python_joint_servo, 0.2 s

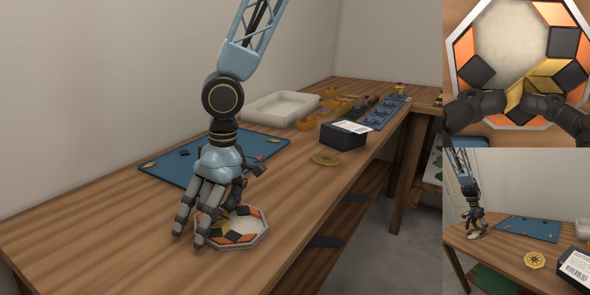R joints -9 51 5 104 -7 24 -50, 693 154 20, 1 2 -100, 36 93 2, 13, tips 0 -22 159, 30 113 166, 0 14 160, -30 113 166. Torso joints 578. Camera 515 715 445, 28 -87 -41, -96 -30 -2
arm.servo_j([-0.164, 0.895, 0.085, 1.819, -0.115, 0.418, -0.876])
arm.gripper.move(0.013)
arm.move_thumb(0.000, -0.022, 0.159)
arm.move_index(0.030, 0.113, 0.166)
arm.move_middle(0.000, 0.014, 0.160)
arm.move_ring(-0.030, 0.113, 0.166)
torso.move(0.578)

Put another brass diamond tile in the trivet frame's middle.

arm.servo_j([-0.158, 0.897, 0.091, 1.813, -0.113, 0.429, -0.880])
arm.gripper.move(0.011)
arm.move_thumb(0.000, -0.022, 0.157)
arm.move_middle(0.000, 0.013, 0.160)
